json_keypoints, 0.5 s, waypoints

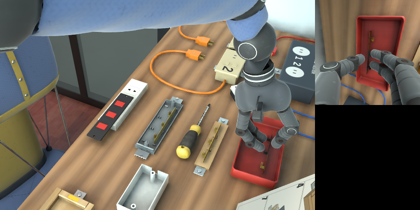R 758 313 51, 29 10 -95, -90 -30 -31, 12, tips 0 -18 177, 15 16 178, -15 17 178. Base. Camera 890 -241 660, -46 55 -70, 76 65 1
{"arm": {"points": [723.1, 300.6, 165.2, 772.6, 317.9, 56.0, 743.7, 308.3, 46.1], "thumb": [0.0, -17.9, 176.5], "index": [15.2, 16.4, 177.9], "middle": [-15.2, 16.7, 178.3]}, "base": [0.0, 0.0, 0.000]}

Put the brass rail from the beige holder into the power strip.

{"arm": {"points": [671.5, 269.3, 185.2, 698.7, 278.6, 67.6, 667.8, 269.9, 64.2], "thumb": [0.0, -17.4, 176.5], "index": [15.2, 16.7, 177.9], "middle": [-15.2, 17.0, 178.4]}}
